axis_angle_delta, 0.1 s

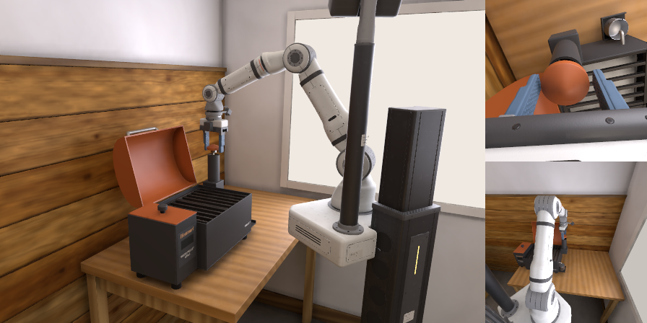R 529 319 337, 1 -1 -100, -88 -47 -1, 64. Base. Camera -799 897 631, 86 -46 -23, -47 -88 2

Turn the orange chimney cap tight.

position: 0.0 0.0 0.0; rotation: -0.01 0.01 1.00 30.0
base: 0.0 0.0 0.0
